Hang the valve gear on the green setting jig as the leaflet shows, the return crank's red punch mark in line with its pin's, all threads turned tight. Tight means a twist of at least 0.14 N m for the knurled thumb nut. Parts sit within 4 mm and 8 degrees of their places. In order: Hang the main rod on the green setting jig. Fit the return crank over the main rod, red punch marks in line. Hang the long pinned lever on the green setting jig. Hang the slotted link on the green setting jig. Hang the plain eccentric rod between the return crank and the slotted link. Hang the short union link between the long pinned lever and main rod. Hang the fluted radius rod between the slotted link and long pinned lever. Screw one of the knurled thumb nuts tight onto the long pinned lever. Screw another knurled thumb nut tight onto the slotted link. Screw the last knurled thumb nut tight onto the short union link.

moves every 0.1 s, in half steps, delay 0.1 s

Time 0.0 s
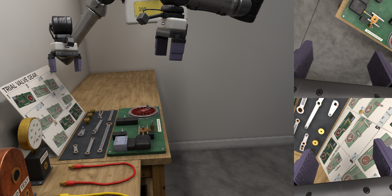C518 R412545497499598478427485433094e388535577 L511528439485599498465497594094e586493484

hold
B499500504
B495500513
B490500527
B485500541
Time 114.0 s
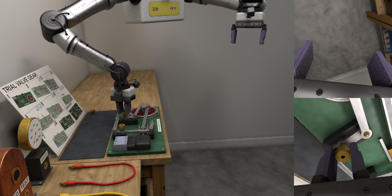C518 R467595500500600500579500439025e401502514 L594528496489599489417497555094e629493576

R500500500500582500510
R500500500500548500506
hold
hold
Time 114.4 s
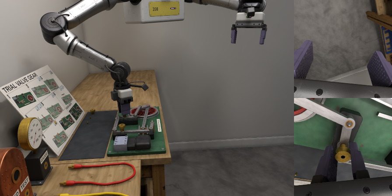C518 R467595500499600500541500409033e401503515 L594528496489599489417497555094e629493576

hold
hold
hold
hold
R500500500500470500500
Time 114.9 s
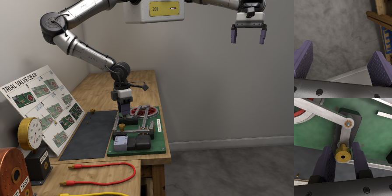C518 R467595500500600499541500409031e401503515 L594528496489599489417497555094e629493576

R500500500500438500500
R501500499500406500500
R500500500500388500500
R499500499500376500500
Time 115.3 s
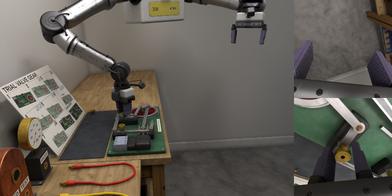C518 R467595500500600499585500447031e402502513 L594528496489599489417497555094e629493576

R499500499500374500500
R500500500500374500500
R501500501500374500500
R500500500500374500500
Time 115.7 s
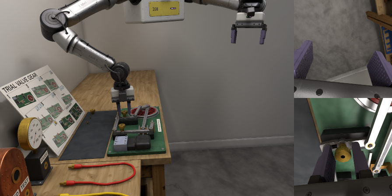C518 R467595500500600500594500533031e403499511 L594528496489599489417497555094e629493576

R500500500500374500500
R500500500500374500500
R500500500500374500500
R500500500497374500500e508488486
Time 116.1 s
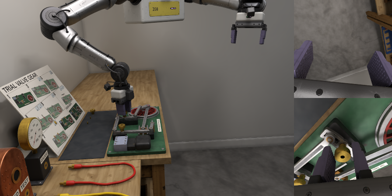C518 R467595500501600500533500594031e404498509 L594528496489599489417497555094e629493576

R500500500497374500500
R500500500500374500500
R500500500501374501500
R500500500500374500500
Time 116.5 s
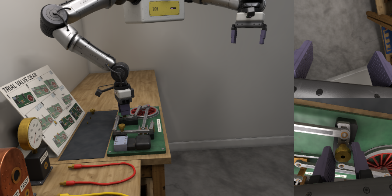C518 R467595500500600500447500585031e405496506 L594528496489599489417497555094e629493576

R500500500500374500500
R500500500500374500500
R500500500499374501500
R500500500499374501500
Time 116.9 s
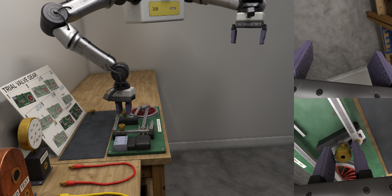C518 R467595500500600500401500512031e406495505 L594528496489599489417497555094e629493576

R500500500500378500500
R500500500500394500500
R500500500500418500469
R500500500500452500500
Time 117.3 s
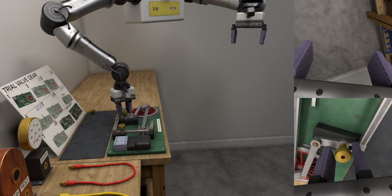C518 R467595500500600500419499441031e407494503 L594528496489599489417497555094e629493576

hold
hold
hold
hold
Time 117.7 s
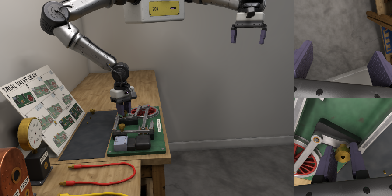C518 R467595500500600500424500435025e407494503 L594528496489599489417497555094e629493576

R500500500500504500500
R500500500500528500500
R500500500500560500500
R500500500500592500500
R500500500500614500500
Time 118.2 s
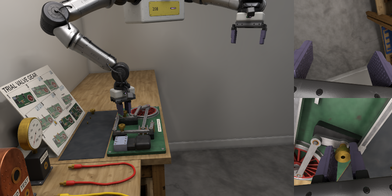C518 R467596500500600500409500459025e407494504 L594528496489599489417497555094e629493576

R500500500501624499500
R500500500501626499500e496502504
R500500500500626500500
R500500500500626500500
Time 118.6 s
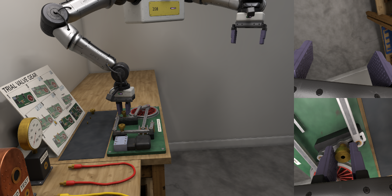C518 R467596500500600500410500543025e406495505 L594528496489599489417497555094e629493576

R500500500500626500500
R500500500500626500500
R500500500499626499500
R500500500500626500500
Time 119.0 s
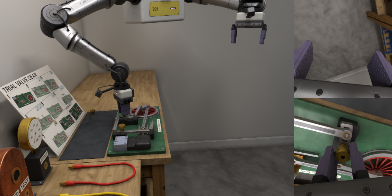C518 R467596500500600500477500597025e405497507 L594528496489599489417497555094e629493576

R500500500500626500500
R500500500500628500500
R500500500500626500500
R500500500500626500500e496504507
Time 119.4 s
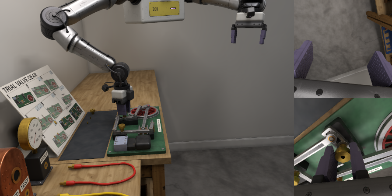C518 R467596500500600499561500579025e403499510 L594528496489599489417497555094e629493576

R500500500500626497500
R500500500499626499500
R500500500500626500500
R500500500501626499500
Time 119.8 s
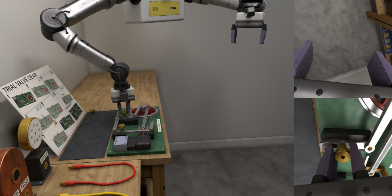C518 R467596500500600499600500502025e402500512 L594528496489599489417497555094e629493576

R500500500501628499500
R500500500501624499500
R500500500500606500500
R500500500500582500510e499506507
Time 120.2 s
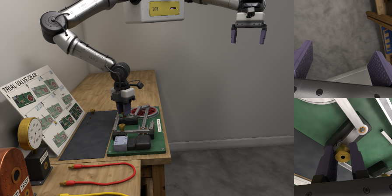C518 R467596500500600499565500424025e401503515 L594528496489599489417497555094e629493576

R500500500500546500507
R500500500500518500500
hold
R500500500499494499500
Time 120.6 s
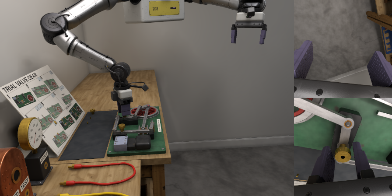C518 R467596500499600499541500409035e401503515 L594528496489599489417497555094e629493576

R500500500500470500500
R500500500500440500500
R501500499500408500500
R500500500500388500500
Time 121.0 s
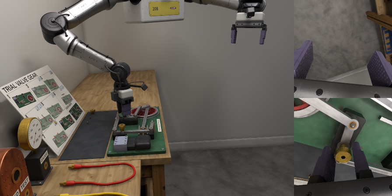C518 R467596500500600499565499424032e402502514 L594528496489599489417497555094e629493576

R500500500500376500500
R500498500500374500500
R500498500500374500500
R500500500500374500500
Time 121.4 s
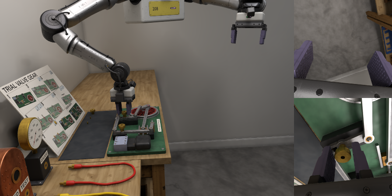C518 R467596500500600499600500500032e403500511 L594528496489599489417497555094e629493576

R500500500500372500500
R500500500499374501500
R500500500499374501500
R500500500500374500500
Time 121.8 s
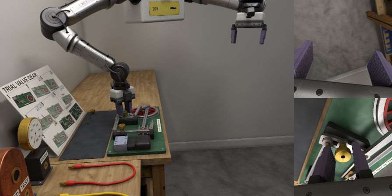C518 R467596500500600499563500578032e404498509 L594528496489599489417497555094e629493576

R500500500500374500500
R500500500500374500500
R500500500500374500500
R500500500500374500500e508490486
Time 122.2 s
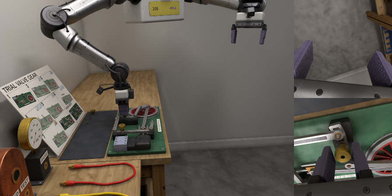C518 R467596500501600500478500598032e405497507 L594528496489599489417497555094e629493576

R500500500499374501500
R501500499499374501500
R500500500500374500500
R500500500500374500500
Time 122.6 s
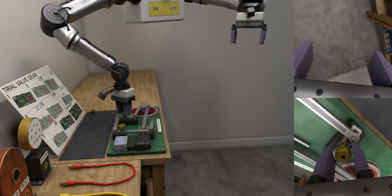C518 R467596500500600500411500545032e406495505 L594528496489599489417497555094e629493576

R500500500500372500500
R500500500500376500500
R500500500500394500500
R500500500500418500469
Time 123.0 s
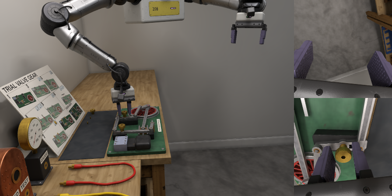C518 R467596500500600500409500460032e407494503 L594528496489599489417497555094e629493576

R500500500500454500500
R500500500500482500500
hold
hold
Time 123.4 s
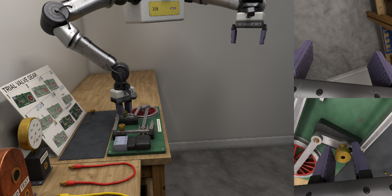C518 R467596500500600500424500435026e407494503 L594528496489599489417497555094e629493576

hold
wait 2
R500500500500530500500
R500500500500562500500
R500500500500594500500
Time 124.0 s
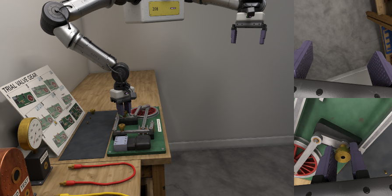C518 R467596500500600500416500446025e407494504 L594528496489599489417497555094e629493576

R500500500500612500500
R500500500500624500500
R500500500500626500500e496502504
R500500500500628500500
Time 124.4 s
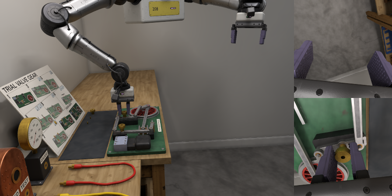C518 R467596500500600500402500522025e406495505 L594528496489599489417497555094e629493576

R501500501501626499500
R501500501501626499500
R501500501500626500500
R501500501500626500500
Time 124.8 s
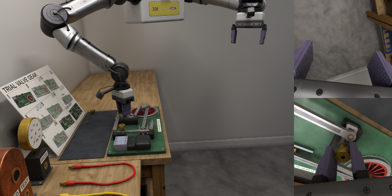C518 R467596500500600500456500590025e405497507 L594528496489599489417497555094e629493576

R501500499501626499500
R501500499499626499500
R501500499499626499500
R501500499501626499500
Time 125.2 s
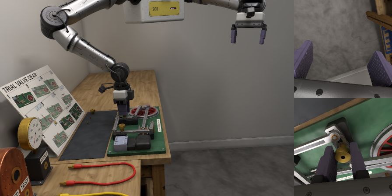C518 R467596500500600499542500591025e404498509 L594528496489599489417497555094e629493576

R501500499501626499500e496506507
R501500499500628500500
R501500499500628500500
R501500499499626499500
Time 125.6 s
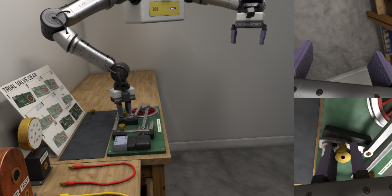C518 R467596500500600499597500523025e403500511 L594528496489599489417497555094e629493576

R501500499499626499500
R501500499499626499500
R500500500500622497500
R500500500500606497500e496506510
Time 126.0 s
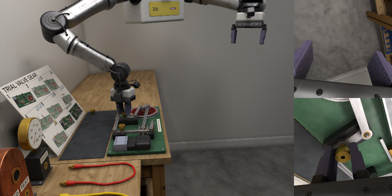C518 R467596500499600499580500439025e401503514 L594528496489599489417497555094e629493576

R500500500500584500510
R500500500500548500506
hold
hold
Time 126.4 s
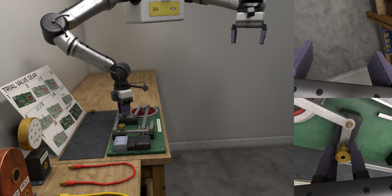C518 R467596500500600500541500409025e401504515 L594528496489599489417497555094e629493576

hold
hold
R500500500500494500500
R500500500500466500500
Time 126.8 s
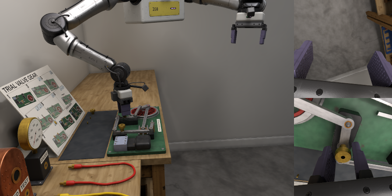C518 R467596500500600499541500409031e401504515 L594528496489599489417497555094e629493576

R500500500500434500500
R500500500500402500500
R500500500500384500500
R501500499500376500500
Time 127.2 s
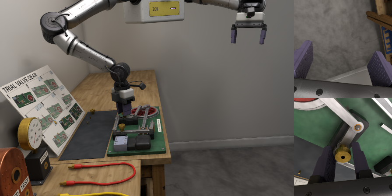C518 R467596500500600499581500441031e402502513 L594528496489599489417497555094e629493576

R501500499500374500500
R500500500500374500500
R499500501500374500500
R500500500500374500500
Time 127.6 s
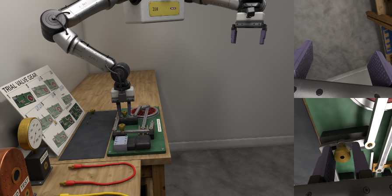C518 R467596500500600499597500526031e403500511 L594528496489599489417497555094e629493576

R501500499500374500500
R500500500500374500500e507486484
R500500500499374499500
R500498500499372499500
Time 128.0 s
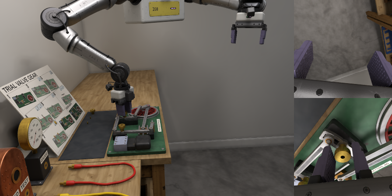C518 R467596500501600500540500591031e404497508 L594528496489599489417497555094e629493576

R500500500499374501500
R500500500499374501500
R500500500500374500500
R500500500500374500500
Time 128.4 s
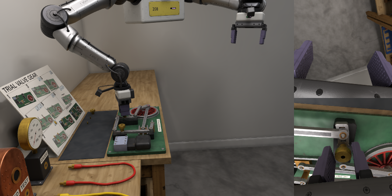C518 R467596500500600500454500589031e405496506 L594528496489599489417497555094e629493576

R500500500500374500500
R500500500499372501500
R500500500499374501500
R500500500500374500500
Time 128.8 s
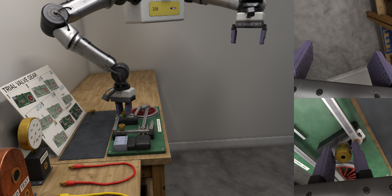C518 R467596500500600500402500519031e406495505 L594528496489599489417497555094e629493576

R500500500500374500500
R499500499500374500500
R500500500500376500500
R500500500500390500500e508490489
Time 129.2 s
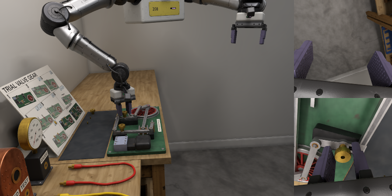C518 R467596500500600500423500436031e408494503 L594528496489599489417497555094e629493576

R500498500500410500469
R501498499500448500500
R500500500500480500500
hold
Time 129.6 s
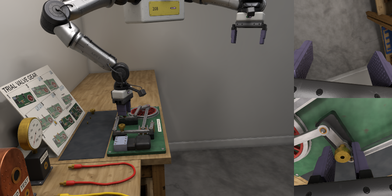C518 R467596500500600500466500406025e409493502 L594528496489599489417497555094e629493576

hold
hold
R500502500500504500500
R500502500500528500500
R500502500500560500500
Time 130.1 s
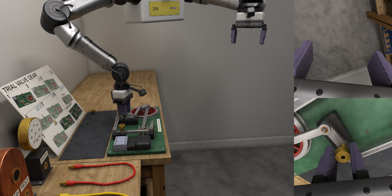C518 R467596500500600500464500407025e408493502 L594528496489599489417497555094e629493576

R500502500500594500500
R500502500500614500500
R500502500500624500500
R500502500500628500500
